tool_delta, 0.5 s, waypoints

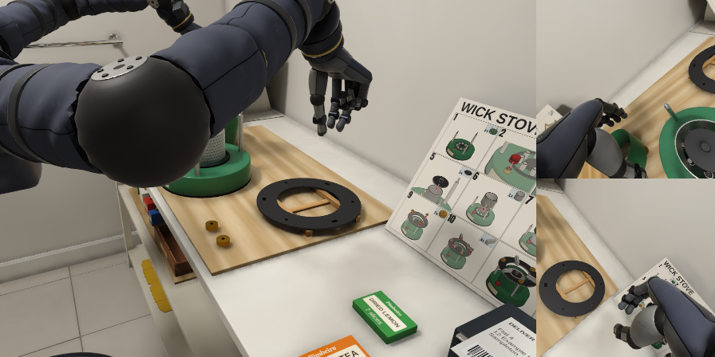R 102 218 658, 0 100 0, 67 0 74, 22, tips 15 28 125, 23 66 126, 6 66 126, -10 40 66, -22 39 60. L -145 240 1085, -1 100 1, -92 -1 -40, 84, tips 15 3 125, 21 -96 126, 4 -97 126, -13 -96 123, -28 -98 106. Base. Camera 479, 1 43 90, 100 -2 0

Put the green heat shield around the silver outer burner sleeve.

R500500500500500500501t500500500m500500500l500500500 L500500500500500500512t499533482i500466481m500469484r500467483l498473479 B500500500
